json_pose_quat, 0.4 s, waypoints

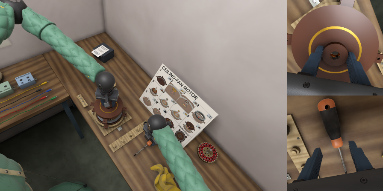R 679 -35 883, 0 0 -100, 1 -100 0, 52. L 587 249 962, 0 0 -100, -72 69 0, 46. Base. Camera 370 -218 1801, 41 40 -82, 79 -60 10
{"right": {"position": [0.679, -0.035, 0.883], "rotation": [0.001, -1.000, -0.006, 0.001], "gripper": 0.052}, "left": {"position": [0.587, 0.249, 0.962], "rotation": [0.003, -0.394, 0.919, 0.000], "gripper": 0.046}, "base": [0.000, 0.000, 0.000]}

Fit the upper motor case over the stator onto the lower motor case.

{"right": {"position": [0.679, -0.035, 0.884]}, "left": {"position": [0.587, 0.249, 0.926], "rotation": [0.003, -0.395, 0.919, 0.000], "gripper": 0.035}}
